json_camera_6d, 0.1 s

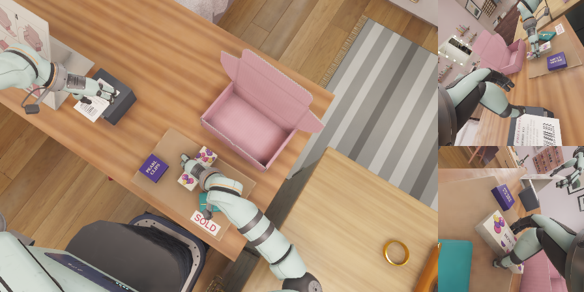R -63 66 963, 5 1 100, -81 -59 5, 67, tips 12 -1 104, 18 79 105, 3 79 105. L -305 -116 853, 6 24 97, -100 6 5, 46, tips 13 -10 104, 18 -69 105, 3 -69 105. Base. Camera 976, 2 -25 -97
{"right": {"position": [-0.063, 0.066, 0.963], "rotation": [-0.587, 0.809, 0.026, -0.808, -0.588, 0.047], "gripper": 0.067, "thumb": [0.012, -0.001, 0.104], "index": [0.018, 0.079, 0.105], "middle": [0.003, 0.079, 0.105]}, "left": {"position": [-0.305, -0.116, 0.853], "rotation": [0.050, 0.968, -0.247, -0.997, 0.063, 0.045], "gripper": 0.046, "thumb": [0.013, -0.010, 0.104], "index": [0.018, -0.069, 0.105], "middle": [0.003, -0.069, 0.105]}, "base": [0.000, 0.000, 0.000]}

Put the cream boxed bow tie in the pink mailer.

{"right": {"position": [-0.064, 0.066, 0.963], "rotation": [-0.588, 0.808, 0.025, -0.807, -0.588, 0.047], "gripper": 0.067, "thumb": [0.012, 0.000, 0.104], "index": [0.018, 0.078, 0.105], "middle": [0.004, 0.079, 0.105]}, "left": {"position": [-0.305, -0.116, 0.853], "rotation": [0.050, 0.968, -0.248, -0.997, 0.063, 0.044], "gripper": 0.046, "thumb": [0.013, -0.010, 0.104], "index": [0.018, -0.069, 0.105], "middle": [0.003, -0.069, 0.105]}, "base": [0.000, 0.000, 0.000]}
